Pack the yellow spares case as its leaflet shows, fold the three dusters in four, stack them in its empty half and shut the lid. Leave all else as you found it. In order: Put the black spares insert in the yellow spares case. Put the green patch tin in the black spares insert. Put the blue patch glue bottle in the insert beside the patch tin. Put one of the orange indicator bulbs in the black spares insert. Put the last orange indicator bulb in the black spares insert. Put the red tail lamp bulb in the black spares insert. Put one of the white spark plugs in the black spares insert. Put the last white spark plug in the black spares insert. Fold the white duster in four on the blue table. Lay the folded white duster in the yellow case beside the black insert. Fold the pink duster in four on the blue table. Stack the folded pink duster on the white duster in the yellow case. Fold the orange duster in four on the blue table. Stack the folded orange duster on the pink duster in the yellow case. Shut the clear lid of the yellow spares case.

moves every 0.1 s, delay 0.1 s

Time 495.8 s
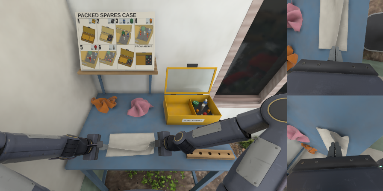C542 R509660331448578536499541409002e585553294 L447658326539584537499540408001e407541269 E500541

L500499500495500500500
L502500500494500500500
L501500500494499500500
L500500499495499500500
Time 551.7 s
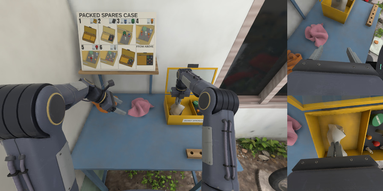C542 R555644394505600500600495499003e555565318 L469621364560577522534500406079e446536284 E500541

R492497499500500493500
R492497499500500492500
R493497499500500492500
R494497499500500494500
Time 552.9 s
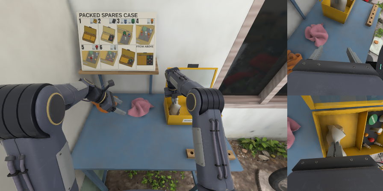C542 R550643394520598500598480499003e547566319 L469621364560577522534500406079e447536284 E500541

hold
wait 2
R502501499
R503502499
R505504498
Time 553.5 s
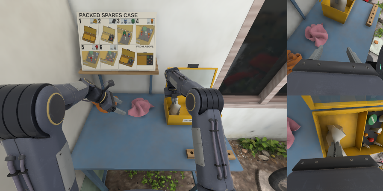C542 R550644395521598500598479499003e547566319 L469621364560577522534500406079e447536284 E500541

R506506498
R507507499500500499500
R507507500
R507506499
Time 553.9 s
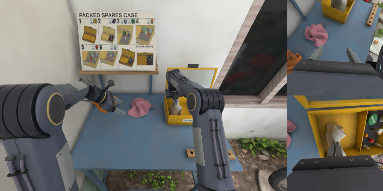C542 R553647394521598499598479499003e548567320 L469621364560577522534500406079e447536284 E500541

R507506499
R507506499500500499500
R506507499
R506506499
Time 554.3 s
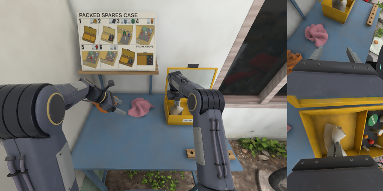C542 R556650394522598499598478499003e549568320 L469621364560577522534500406079e447536284 E500541

R507506499500500499500
R507506499
R507507499
R507506499501500499500
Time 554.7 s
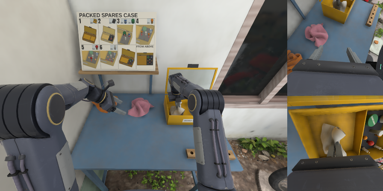C542 R559653394523597499597477499003e550569321 L469621364560577522534500406079e447536284 E500541

R507506499
R506506499500500499500
R507507499
R507506499500500499500
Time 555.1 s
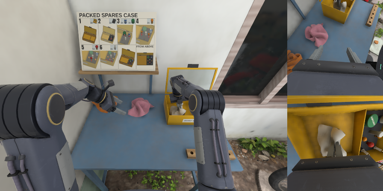C542 R562656394524597499597476499003e551570322 L469621364560577522534500406079e446536284 E500541

R507506499
R505504499
R503502499
hold
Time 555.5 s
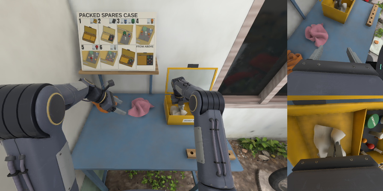C542 R564659394525597499597475499003e551571322 L469621364560577522534500406079e446536284 E500541

R501500499
hold
hold
R502501499
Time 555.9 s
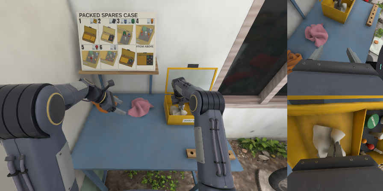C542 R565659394525597499597475499003e552571322 L469621364560577522534500406079e446536284 E500541

R505502499
R506503498
R506504498
R507504499
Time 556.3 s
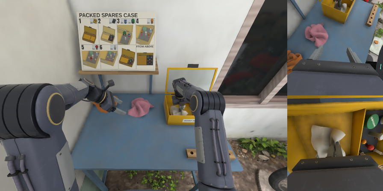C542 R566660394525597499597475499003e553572322 L469621364560577522534500406079e446536284 E500541

R506503499
R506503499
R506503499
R506504499
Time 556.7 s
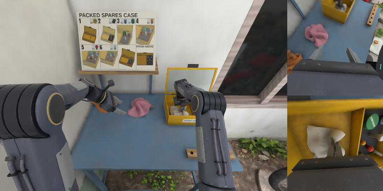C542 R569662394525597499597475499003e554573323 L469621364560577522534500406079e447536284 E500541

R506503499
R507503499
R507503499
R507503499500500501500
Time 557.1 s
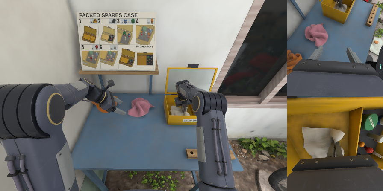C542 R572664394525597499597475499003e556574323 L469621364560577522534500406079e446536284 E500541

R507503499
R507503499501500501500
R506503499501500501500
R504502499500500501500
